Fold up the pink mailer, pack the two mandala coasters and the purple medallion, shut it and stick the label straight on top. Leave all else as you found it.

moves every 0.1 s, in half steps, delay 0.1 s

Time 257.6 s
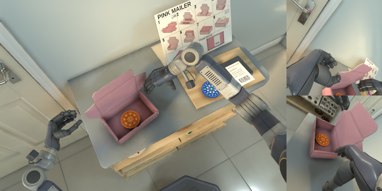C562 R508702365499600500401499489096t515487623i521606624m504606625r488607622l472603603e590683329 L423683326578517560561500421029t515475625i521431626m504431625r487430621l472428609e455698225

R613516516498532498500
R613518515498532500500
R611520514500532500500
R611518514500534498500
R611518514500534498500
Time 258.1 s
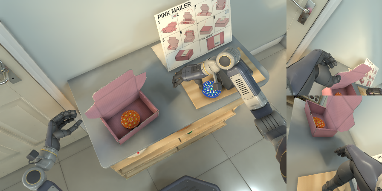C562 R539707371499600500402499520096t515487623i521606624m504606625r488607622l472603603e607693316 L423683326578517560561500421029t515475625i521431626m504431625r487430621l472428609e455698225

R605518515500530500500
R595516513500526500500
R566510507498518498500e518506479
R526502501
hold
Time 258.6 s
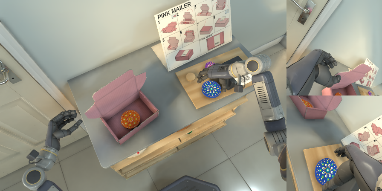C562 R565712374499600500411499545096t515487623i521606624m504606625r488607622l472603603e613699304 L423683326578517560561500421029t515475625i521431626m504431625r487430621l472428609e455699225

hold
hold
hold
hold
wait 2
R500518500
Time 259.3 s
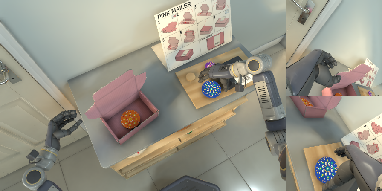C562 R565712374500600500411500545096t515487623i521606624m504606625r488607622l472603603e614699304 L423683326578517560561500421029t515475625i521431626m504431625r487430621l472428609e455699225

R502536500
R502542498
R502536498
R500520498
hold
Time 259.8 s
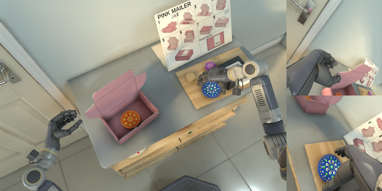C562 R565720375500600499411500545096t515487623i521606624m504606625r488607622l472603603e612701300 L423683326578517560561500421029t515475625i521431626m504431625r487430621l472428609e455699225

hold
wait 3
Rt500510502i500492501m500496500r500496500l500496502
Rt500511502i500491501m500488500r500488500l500492504
Ri500493501l500495502
Rt499505500i500495500m500495500r500496500l500498501
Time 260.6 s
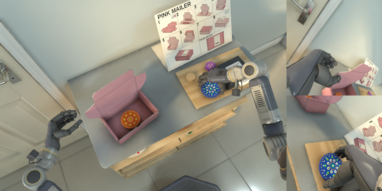C562 R565721375500600500411500545087t516496624i521598625m504598625r488598622l472596607e612701300 L423683326578517560561500421029t515475625i521431626m504431625r487430621l472428609e455699225

Rt500503501i500497501m500501500r500495500l500499501
Rt500513502i499494501m500498500
Rt501522502i499490502m500495500
Rt501524501i499487501m500494500
Rt501522501m500493500
hold
